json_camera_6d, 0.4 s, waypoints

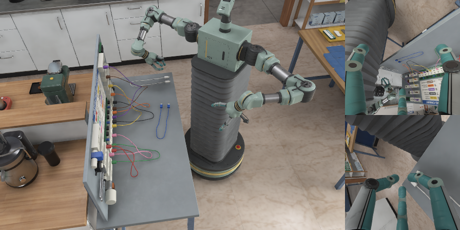R -75 -364 2108, 73 39 56, -67 55 49, 24, tips 0 -17 147, 19 10 146, -19 10 147. L 286 5 1602, -38 33 87, -21 88 -42, 142, tips 0 82 147, 71 -41 147, -71 -41 147. Base. Camera 1491, -4 -67 -74
{"right": {"position": [-0.075, -0.364, 2.108], "rotation": [0.117, 0.735, -0.668, -0.673, 0.553, 0.491], "gripper": 0.024, "thumb": [0.000, -0.017, 0.147], "index": [0.019, 0.010, 0.146], "middle": [-0.019, 0.010, 0.147]}, "left": {"position": [0.286, 0.005, 1.602], "rotation": [0.903, 0.341, 0.262, -0.210, 0.881, -0.424], "gripper": 0.142, "thumb": [0.000, 0.082, 0.147], "index": [0.071, -0.041, 0.147], "middle": [-0.071, -0.041, 0.147]}, "base": [0.000, 0.000, 0.000]}

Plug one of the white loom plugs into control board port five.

{"right": {"position": [-0.075, -0.351, 2.117], "rotation": [0.118, 0.738, -0.665, -0.674, 0.551, 0.493], "gripper": 0.024, "thumb": [0.000, -0.017, 0.147], "index": [0.019, 0.010, 0.146], "middle": [-0.018, 0.010, 0.146]}, "left": {"position": [0.287, 0.010, 1.600], "rotation": [0.902, 0.342, 0.264, -0.211, 0.882, -0.421], "gripper": 0.142, "thumb": [0.000, 0.082, 0.147], "index": [0.071, -0.041, 0.147], "middle": [-0.071, -0.041, 0.147]}, "base": [0.000, 0.000, 0.000]}
